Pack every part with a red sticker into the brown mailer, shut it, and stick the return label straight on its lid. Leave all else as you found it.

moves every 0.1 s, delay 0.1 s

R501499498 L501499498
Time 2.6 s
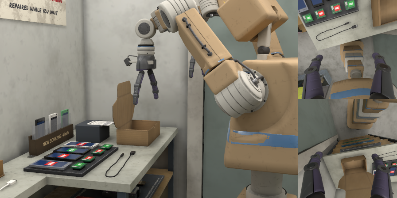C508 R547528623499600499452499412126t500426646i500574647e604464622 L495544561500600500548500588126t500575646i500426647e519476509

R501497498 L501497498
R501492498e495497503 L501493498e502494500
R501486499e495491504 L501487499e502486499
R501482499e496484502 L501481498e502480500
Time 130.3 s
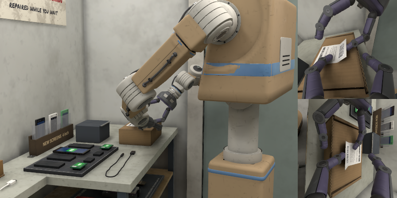C508 R499579636433572482426436520061t500486647i500564647e597545646 L496584627517539591595517475078t500548646i500453647e488533512

R507498497t500506500
R508499497t500507499
R509498497t500510496 Li500497500
R510498497
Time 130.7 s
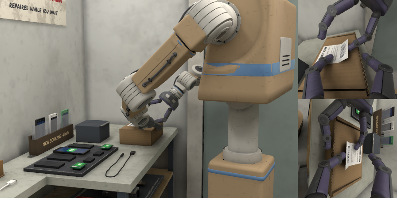C508 R500580636433572482426436520059t500489648i500565647e599546646 L496584627517538591595517475076t500548646i500455647e488533512

R510498497t500503497 Li500496500
R510497497t500498499
R507498498t500495501i500501500 Lt500498500
Ri500502500 Lt500498500
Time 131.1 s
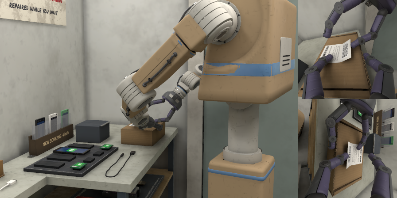C508 R505579635433572482426435519053t500495644i500565647e602546646 L497584627517539591595517475079t500549646i500453647e488533512

Rt500497501 Lt500497500
hold
Ri500501500
hold
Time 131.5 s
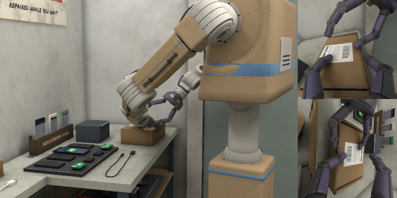C508 R505579635433572482426436519060t500490646i500567647e603546646 L496584627517539591595516475079t500548646i500453647e488533512

R500498498
hold
hold
Lt500497500
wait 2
R506496496500503501500t500469501i500475500 L500491497t500501500i500512500
R512493494501506503500 L501482497499498499500
R518488493502504507500t500473499 L498479499500495497500i500512500e492494496
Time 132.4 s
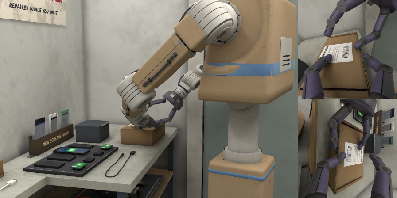C508 R506579634432571483427435521063t500483647i500563648e604546645 L496583627517539590595516475077t500547646i500453647e488533511

R521484492503502511500 L493483502500492494500i500512500
R522482492504501513500 L489488504499489492500i500512500
R520483493504500514500 L487491505499487491500i500512500
R517485495504500512500e533503473 L485497505500488492500t500493500i500506499
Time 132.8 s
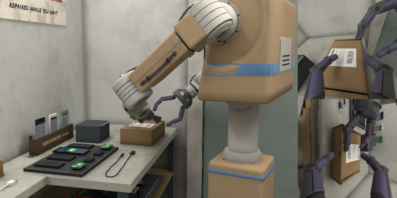C508 R514573631423562488437425521070t500457646i500543647e619549639 L493576628510539592599509485063t500548646i500469647e486531510

R512489496503501508500 L485504504500491495500t500481498i500518494
R506494497502501504500 L487510503500495498500t500490500i500503500
L490513502t500488500
R500499499 L494513501t500489501
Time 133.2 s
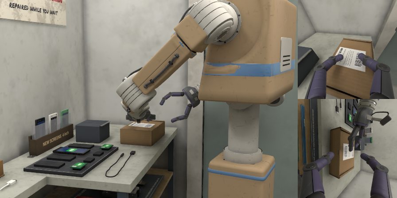C508 R519569630416553491446417517070t500456646i500543647e630549630 L487578630501539592600500499035t500535645i500483644e488533512

L499509500t500489500
L500504498t500495499i500510497
L501501498t500489496i500521492
L502498500t500488495i500524490
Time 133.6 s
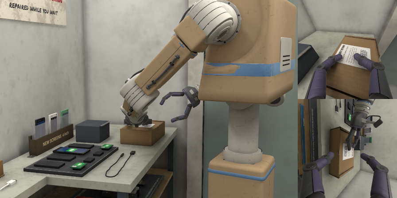C508 R519569630416553491447417517070t500456646i500543647e630549630 L485582631501538592600501499029t500524646i500479646e490534514

L504494504t500500502i500492503
L507492518
L510496530
L509501523t500503501
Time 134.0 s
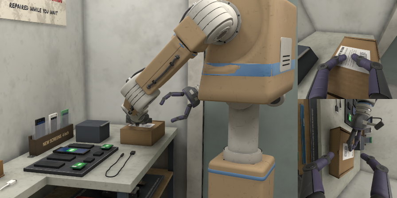C508 R519569630416553491446417517070t500456646i500543647e630549630 L487581635501539592600500499018t500520645i500486645e492533517

L505504510
L501504500i500499500
hold
L501498497
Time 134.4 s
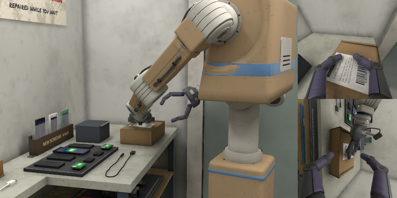C508 R519569630416553491447417517070t500456646i500543647e630549630 L489582642501538592600501499028t500523646i500479647e497532526

L504495496i500499500
L513494494e494502491
L521496491
L517501492
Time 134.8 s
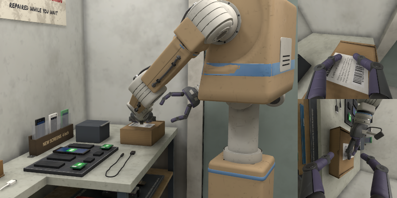C508 R519569630416553491446417517070t500456646i500543647e630549630 L491581641501539592600500499029t500523646i500478647e496532523

L507506496
L502504499
hold
L500498496
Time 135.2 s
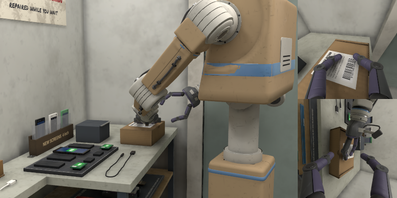C508 R519569630416553491447417517070t500456646i500543647e630549630 L495582639501538592600501499029t500523646i500478647e497534522

L498494492i500501500
L494493478
L490496467
L492502473
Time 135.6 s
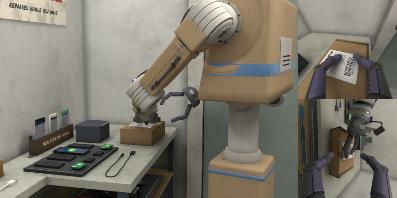C508 R519569630416553491447417517070t500456646i500543647e630549630 L494581636501539592600501499028t500523646i500478647e494535517

L497505488
L500504498
hold
Li500499500
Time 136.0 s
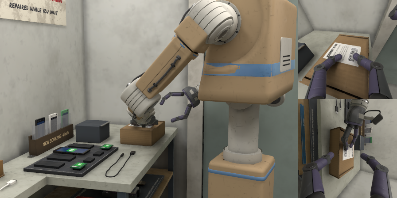C508 R519569630416553491446417517070t500456646i500543647e630549630 L492582629501539592600501499028t500523646i500479646e491537510

hold
hold
L500491497t500511500i500486501
L499480495t500522499i500473500e488492494
L496469489t500519500i500478500e482488487
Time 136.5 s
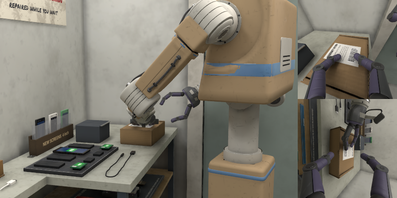C508 R519569630416553491446417517070t500456646i500543647e630549630 L492580628501539592600500499040t500529647i500472647e491537510

L493465482i500489499e479488480
L490464477t500503500e479487476
L490466476i500501500
L491471480
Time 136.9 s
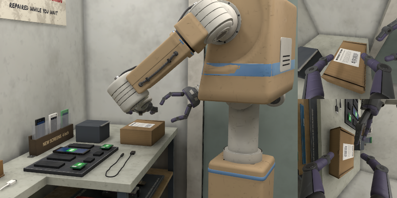C508 R519569630416553491446417517070t500456646i500543647e630549630 L489566621500539592600501499071t500544646i500456646e483532502

L494481486
L497488493
hold
hold
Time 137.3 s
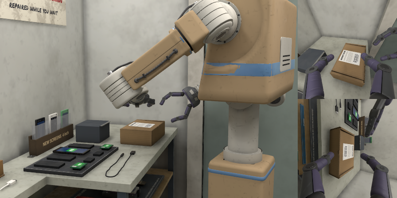C508 R519569630416553491446417517070t500456646i500543647e630549630 L486559616501539592600501499071t500544646i500457646e478528495

hold
hold
hold
L500499498
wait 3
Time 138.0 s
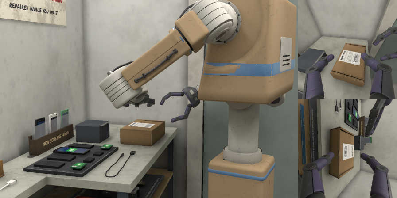C508 R519569630416553491446417517070t500456646i500543647e630549630 L486559616501539592600500499071t500544646i500457646e478528495

hold
hold
hold
hold
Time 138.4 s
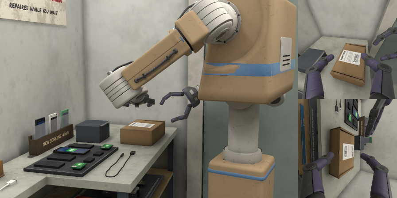C508 R519569630416553491446417517070t500456646i500543647e630549630 L486559616501539592600500499071t500544646i500457646e478528495

hold
hold
hold
hold
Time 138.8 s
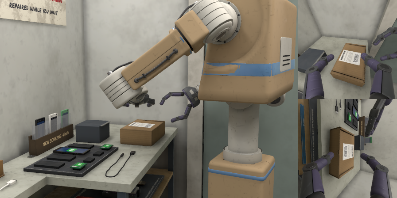C508 R519569630416553491446417517070t500456646i500543647e630549630 L486559616501539592600500499071t500544646i500457646e478528495

done
